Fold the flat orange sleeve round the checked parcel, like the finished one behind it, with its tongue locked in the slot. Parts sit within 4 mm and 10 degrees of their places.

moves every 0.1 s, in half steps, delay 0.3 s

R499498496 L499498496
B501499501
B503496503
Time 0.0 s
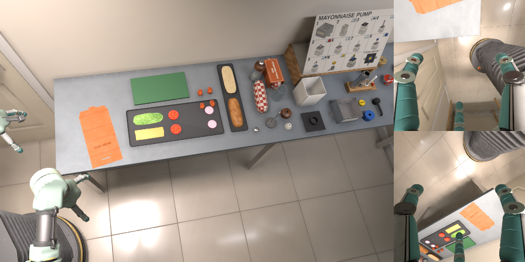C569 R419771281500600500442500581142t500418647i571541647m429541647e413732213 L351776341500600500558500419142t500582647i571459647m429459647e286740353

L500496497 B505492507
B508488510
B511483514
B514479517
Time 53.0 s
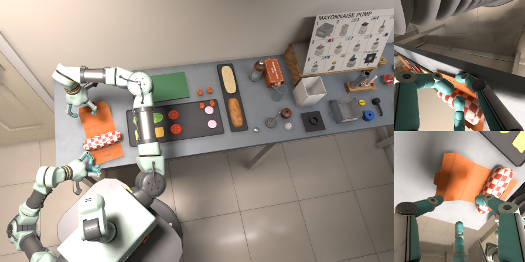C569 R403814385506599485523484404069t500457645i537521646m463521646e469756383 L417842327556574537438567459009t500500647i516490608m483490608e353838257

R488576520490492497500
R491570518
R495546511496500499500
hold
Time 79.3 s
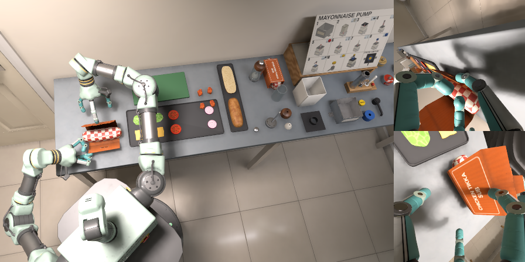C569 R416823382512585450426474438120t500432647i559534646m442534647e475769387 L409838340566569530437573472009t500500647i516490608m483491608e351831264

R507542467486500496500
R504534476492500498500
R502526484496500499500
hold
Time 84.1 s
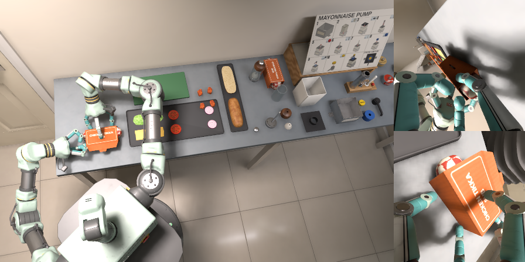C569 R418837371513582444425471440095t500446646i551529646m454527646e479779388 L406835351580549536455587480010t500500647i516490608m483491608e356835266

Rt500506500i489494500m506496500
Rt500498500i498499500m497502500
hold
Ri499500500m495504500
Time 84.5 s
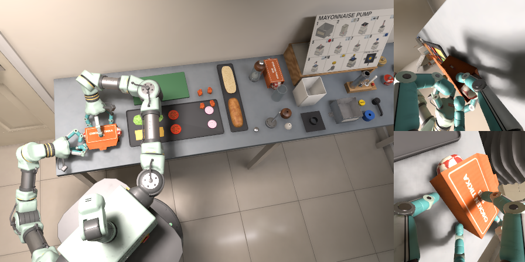C569 R418837372513579440425469442085t500450646i547527646m458524646e478779388 L406835351580549536455587480009t500500647i516490608m483491608e356835266

Ri498499501
Ri497499501m499501500
Ri496498501
hold
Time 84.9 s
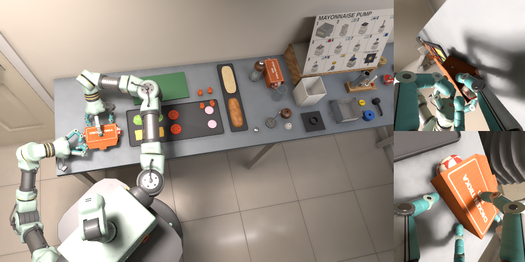C569 R418837372514579440425469442090t500448646i547527646m455526646e477779388 L406835351580549536455587480010t500500647i516490608m483491608e356835266

Ri495498500 L499498496
Ri494497500 L490500491500502500500
L477502485500504500500
Ri494497500 L462498481499502504500
Ri494497500 L452490479498498508500e475484485
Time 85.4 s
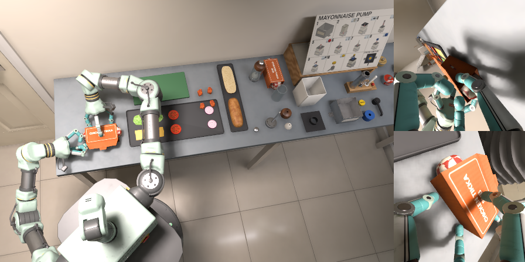C569 R418837372514579440425469442091t500448646i548527647m454527646e477779388 L406835351580549536455587480010t500500647i516490608m483491608e356835266

Ri493497500 L457470484494494515500
L467452493490490520500
L485440508489486526500
L505440520486484529500
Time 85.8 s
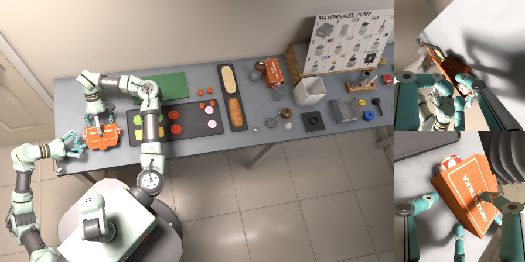C569 R418837372514579440425469442090t500448646i547527647m454527646e477779388 L400834348578551535453586479010t500500647i516490608m483491608e352832263

L529456529485484531500
L545478533483484531500
L551502533484484527500
Ri494497500 L548514528488486522500
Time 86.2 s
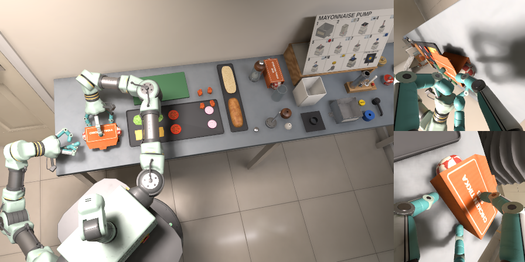C569 R418837372514579440425469442090t500448646i546526647m454527646e477779388 L397826350567565536443576469010t500500647i516490608m483491608e349820269

L533520517492492512500
L517520507
Ri494497500 L504516499
L501510496
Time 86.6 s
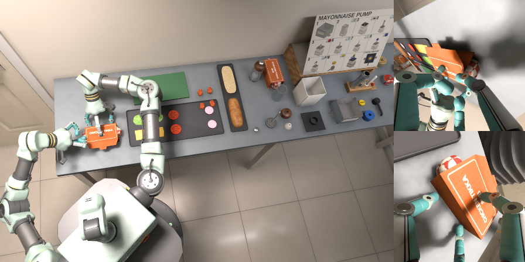C569 R418837372514579440425469442090t500448646i546527647m454527646e477779388 L405826356552578535435563457010t500500647i516490608m483491608e353814278

hold
L501502496t500503501
hold
Lt500505501
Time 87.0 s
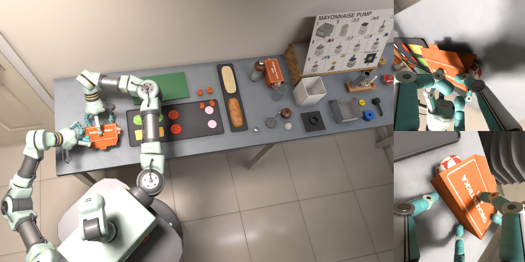C569 R418837372514579440425469442089t500448646i545526646m454527646e477779388 L406829356551579535435562456011t500497646i516490608m483491608e354815278

Lt500505502
Rt500496500i498500500m497502500 L501500498t500506503
R502494499502502501500t500488500i507505501m489506500
R502488499504504499500t500480500i517511501m483510500
R502486499t500478500i526516499m480511500 Lt500506504
R501486496504502501500i518510499m486508500 Lt500507504
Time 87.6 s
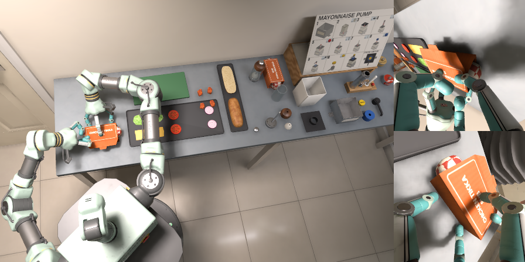C569 R418837372514579440425469442092t500445646i546526646m453527646e477779388 L406829356551579535435562456011t500498645i516490608m483491608e354815278

R502490494506500502500
R502492494510500503500t500497500i501500500 Lt500508504
R502492492512500503500
R503492490514500504500 Lt500509505
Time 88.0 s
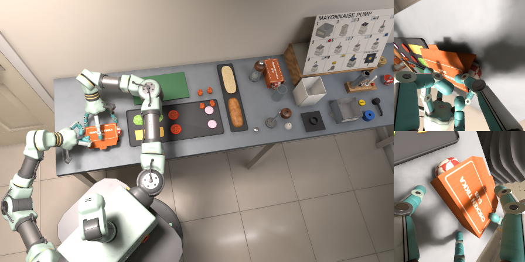C569 R419835372512581442424470442142t500421647i570541647m431540647e479778388 L406829357551579535435562456011t500498645i516490608m483491608e354815278

R501494490514500504500
R501494490514500502500 Lt500509505
R500494492512500501500 Lt500509505
R503494490512500501500 Lt500510505
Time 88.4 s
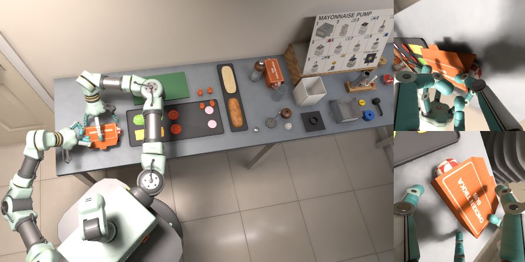C569 R419835371511585448425473440142t500419647i570541647m431540647e481777388 L406829357551578535435562456010t500498646i516490608m483491608e354815278

R503494490512500503500
R503496490514500504500
R501494490514500504500 Lt500511505
R501496490514500502500
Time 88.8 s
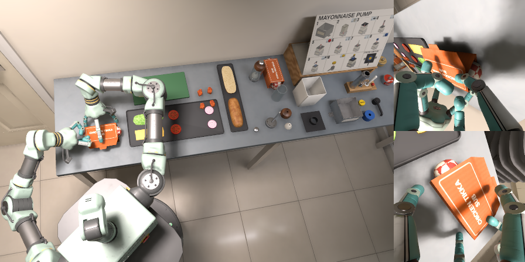C569 R419834370510589455425477438142t500419647i570541647m431540647e483776388 L406829357551578535435562456010t500499646i516490608m483491608e354815278

R501494490512500501500
R503496490512500501500
R502496492512500503500 Lt500511505
R503496490512500503500
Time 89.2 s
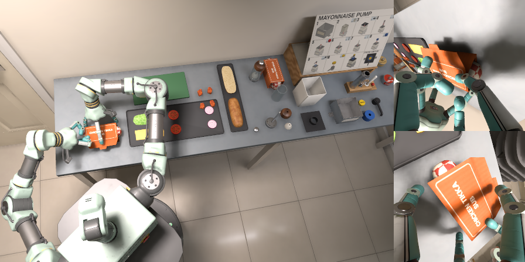C569 R419834369508592462425481437142t500419647i570541647m431540647e485775388 L406829357551578535435562456010t500499646i516490608m483491608e354815278

Lt500512505
hold
hold
R499498498 Lt500512505
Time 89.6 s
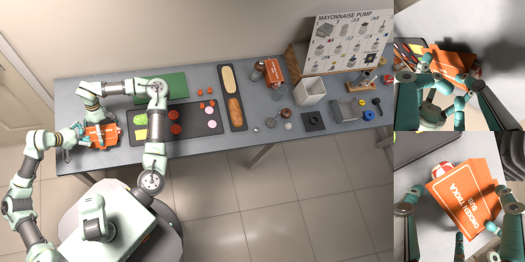C569 R420834368507595468425483435142t500419647i570541647m431540647e486774388 L406829357551578535435562456010t500499646i516490608m483491608e354815278

hold
R499498496502500501500
R500500494510500501500 L499504496
R502502492518500503500t500503500i497498500m502499500 L499502496
R502502492520500503500t500504501i496497501m504498501
R502502494517500505500t500503500i498499500m502499500e502490499
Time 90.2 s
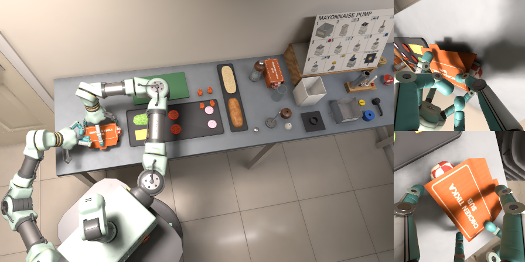C569 R419834368506595470425484435142t500419647i570541647m431540647e486774388 L406829357551578535435562456010t500500646i516490608m483491608e354815278

R500502494515500504500i498498501m502499501 Lt500512505
R499502496514500504500t500504501i494496502m505497502
R502502494514500502500t500505501i492495502m507496502
R501504496514500502500t500503501i494497502m504497501
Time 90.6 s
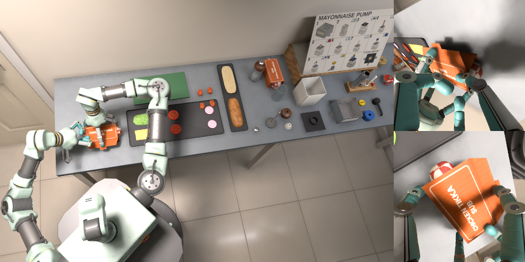C569 R420835367504598480426490434138t500423647i567539647m434538647e487772388 L406829357551578535435562456010t500500646i516490608m483491608e354815278

R501504496514500502500t500502501i495497502m503498501
R501502496514500504500t500500501i498498501m501500500 Lt500510505
R501502498514500504500t500501500i496498501m502499500
R501502498512500501500t500502499 Lt500509505
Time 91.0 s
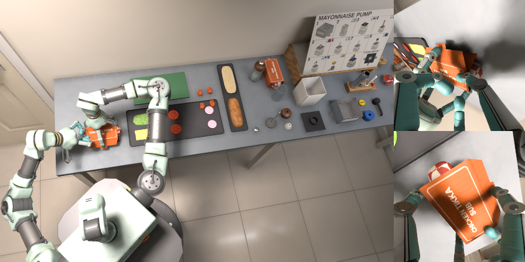C569 R420835367503599488426494433128t500427648i563537648m439535649e487772387 L406828357551578535435562456010t500502647i516490608m483491608e354815278

R499502498512500501500t500503500i495497501m502499500
R499500498512500501500t500502499i496497500
R501498498512500503500t500502500i495497501m503499500 Lt500508504
R500498500512500503500i496498500m502499499
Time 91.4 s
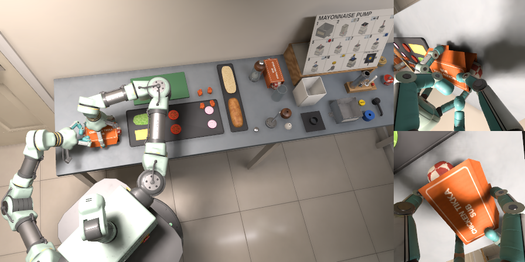C569 R420836367501600494426497433124t500429648i562536648m441534649e487771387 L406828357551578535435562456010t500501647i516490608m483491608e354815278

R500498500510500503500t500502500i495497501m503498500
R500500500508500500500t500504500i494496501m503498500
R501500498506500500500t500504500i493496501m503498500
R501500498506500502500t500503500m503498500 Lt500508503
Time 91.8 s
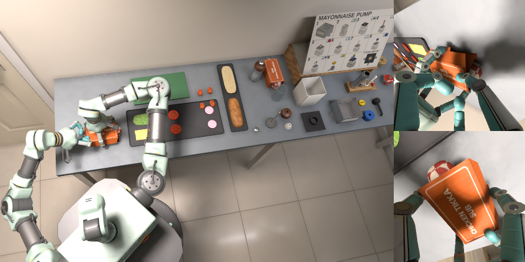C569 R420836368499600500426500433119t500432648i560535648m444532649e487771387 L406829357551578535435562456010t500501648i516490608m483491608e354815278

Rt500503500i494496500m503498499
Rt500503500i494497500m504499500 Lt500507503
Rt500503500i494496500m504499500
Rt500504500i493496500m504498500
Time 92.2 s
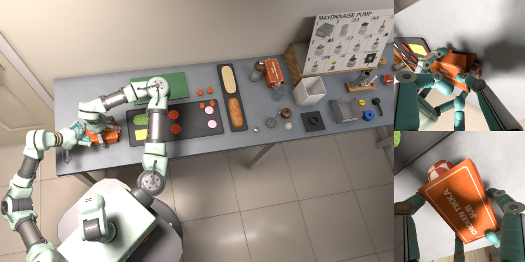C569 R420836368499600503426501433111t500436648i557533648m446530648e487771387 L406829357551578535435562456010t500501647i516490608m483491608e354815278

Rm505498499
Rt500504499i493496500m505498499
R501496498t500504499i493496500m505498499
Rt500504500i492496500m506498500 Lt500506503
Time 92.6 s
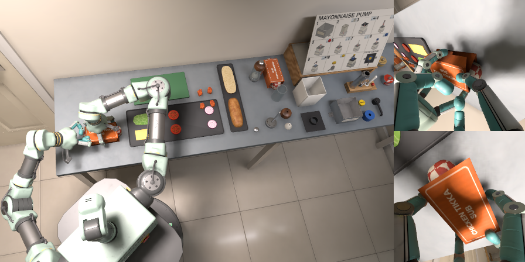C569 R419836368499600504426501433105t500440648i554531647m449529648e487771387 L406829357551579535435562456010t500501647i516490608m483491608e354815278

Rt500503500i494497500m505499500
Rt500502500i497498500m503500500
Rt500501500i498499500m502501500
Rt500500499i499499500m501501500
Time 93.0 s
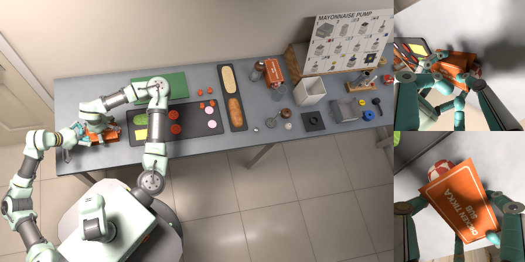C569 R420836368499600504426501433099t500442647i551529647m450528647e487771387 L406829357551579535435562456010t500501647i516490608m483491608e354815278

Rt500500499i499500500m501500500 L501496496
R499494496t500499500i500500501m499500500 L502490494
Rt500498501i501501500m498501500 L500480492
Rt500497501i502501500m497502500 L499472489t500504502
Rt500497500 L496476491t500501500
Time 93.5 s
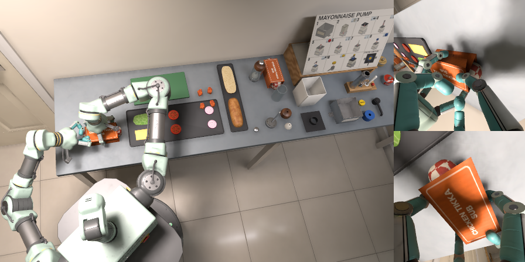C569 R420836368499600504426501433101t500442646i552530647m450528647e487771387 L406828356551579534435562456011t500502648i516490608m483491608e354814278

Rm498502500 L500484494t500495498
Rt500498500 Lt500495497
Lt500496498
Lt500498499
